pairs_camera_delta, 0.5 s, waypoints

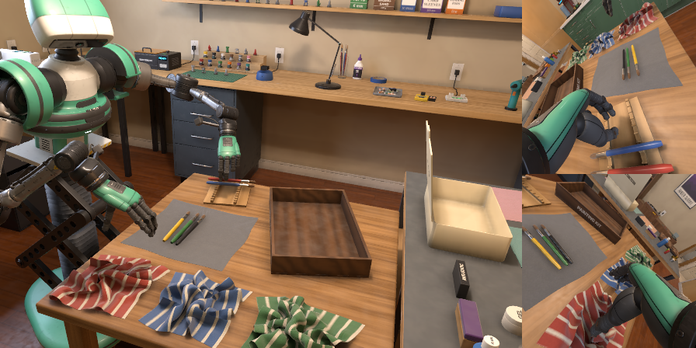R -329 132 1005, -4 90 43, 100 3 2, 96, tips 15 -12 123, 21 106 124, 4 106 125, -13 107 122, -28 104 102. L -133 4 1420, -5 91 41, -13 -42 90, 20, tips 15 -29 125, 24 -64 125, 6 -64 125, -9 -40 66, -21 -39 59. Base. Camera 1425, 4 -91 -42

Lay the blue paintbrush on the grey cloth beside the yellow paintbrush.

R: position x=+0 y=+0 z=+0 | L: position x=+21 y=+9 z=+49 rotation rx=-0.8 ry=+10.9 rz=+5.0 grip=-1 thumb thumb_x=+0 thumb_y=+0 thumb_z=+0 index index_x=+0 index_y=+1 index_z=+0 middle middle_x=+0 middle_y=+0 middle_z=+0 ring ring_x=+0 ring_y=+0 ring_z=+0 little little_x=+0 little_y=+0 little_z=-1 | base forward=+0 left=+0 turn_left=+0.0
